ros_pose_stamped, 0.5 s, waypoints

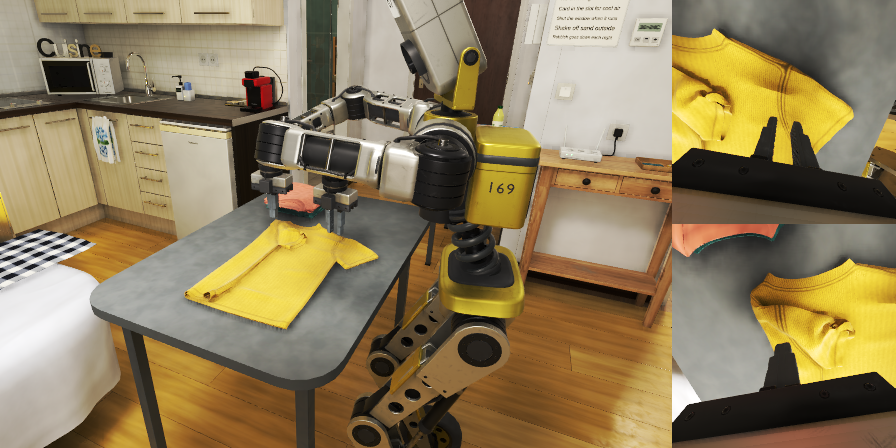R 508 -179 71, 0 -1 -100, -99 11 0, 0. L 306 -131 68, -1 -6 -100, -96 27 -1, 21. Base. Camera 45 860 545, 23 -88 -41, -97 -26 2
right_pose: {position: {x: 0.5083, y: -0.1789, z: 0.0710}, orientation: {x: 0.669, y: -0.744, z: 0.003, w: 0.004}}
right_gripper: {position: 0.0000}
left_pose: {position: {x: 0.3055, y: -0.1307, z: 0.0680}, orientation: {x: 0.603, y: -0.797, z: 0.020, w: 0.020}}
left_gripper: {position: 0.0205}
base: {forward: 0.0000, left: 0.0000, turn_left: 0.000}

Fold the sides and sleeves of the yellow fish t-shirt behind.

right_pose: {position: {x: 0.4889, y: -0.0658, z: 0.0568}, orientation: {x: 0.669, y: -0.744, z: 0.003, w: 0.003}}
left_pose: {position: {x: 0.3160, y: -0.0242, z: 0.0554}, orientation: {x: 0.631, y: -0.776, z: 0.001, w: 0.003}}
base: {forward: -0.0001, left: 0.0000, turn_left: 0.000}
